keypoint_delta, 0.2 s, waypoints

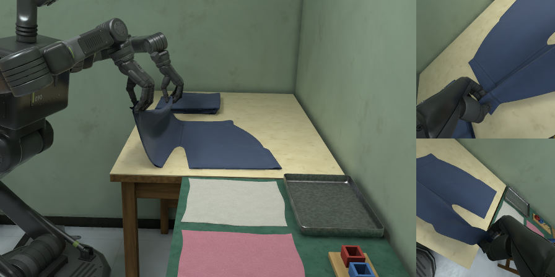R -203 373 1314, -21 98 0, 98 21 -3, 0, tips 18 48 120, 16 62 126, 4 56 125, -13 52 122, -27 53 109. L -145 466 1734, -27 96 1, -96 -27 3, 0, tips 18 -45 121, 21 -62 126, 4 -58 126, -12 -52 122, -28 -54 109. Base. Camera 559, 1 34 94, 100 -2 0

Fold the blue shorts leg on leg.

R537490500497499500497499500t502522488i504476490m501491495r500501500l500500500 L518496501498499498498499498t501477487i499522491m501511495r500500500l500500500
